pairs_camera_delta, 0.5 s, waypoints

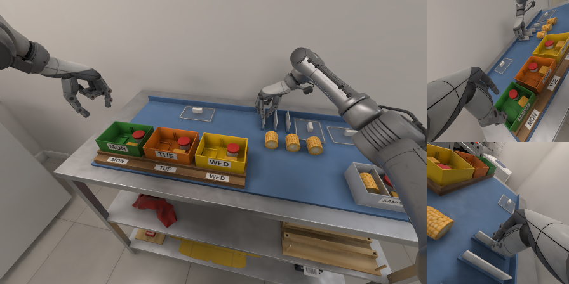R 216 -115 773, -5 73 68, -98 -17 12, 0, tips 17 43 135, 26 57 137, 7 58 135, -11 44 70. L -326 -96 514, 0 74 67, -58 55 -60, 28, tips 14 -20 134, 16 -82 135, 7 -47 80, -11 -44 71. Base. Head 0 42. Camera 488, 0 -74 -67

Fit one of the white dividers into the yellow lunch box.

R: position x=-7 y=-22 z=-32 thumb thumb_x=+2 thumb_y=+19 thumb_z=-8 index index_x=-4 index_y=-12 index_z=-5 middle middle_x=+0 middle_y=-7 middle_z=-3 ring ring_x=+0 ring_y=+0 ring_z=-6 | L: position x=+0 y=+0 z=+0 grip=-1 thumb thumb_x=+0 thumb_y=+0 thumb_z=+0 index index_x=+0 index_y=+1 index_z=+0 middle middle_x=+0 middle_y=+0 middle_z=-1 ring ring_x=+0 ring_y=+0 ring_z=+0 | base forward=+0 left=+0 turn_left=+0.0
